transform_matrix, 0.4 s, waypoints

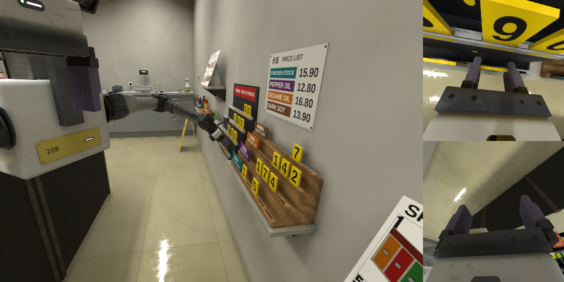R 518 -294 420, 0 0 -100, 0 -100 0, 94. L 410 670 71, 57 36 -74, 53 -85 0, 45. Base. Camera 757 -416 454, -35 88 -31, 93 38 2
right matrix: 1.000 0.000 0.000 0.518 0.000 -1.000 0.001 -0.294 0.000 -0.001 -1.000 0.420; gripper: 0.094
left matrix: 0.632 0.528 0.567 0.410 0.390 -0.849 0.356 0.670 0.669 -0.004 -0.743 0.071; gripper: 0.045
base: 0.000 0.000 0.000

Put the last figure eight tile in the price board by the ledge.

right matrix: 1.000 0.000 0.000 0.518 0.000 -1.000 0.000 -0.294 0.000 0.000 -1.000 0.421
left matrix: 0.630 0.534 0.564 0.410 0.395 -0.845 0.360 0.670 0.669 -0.004 -0.743 0.070; gripper: 0.060
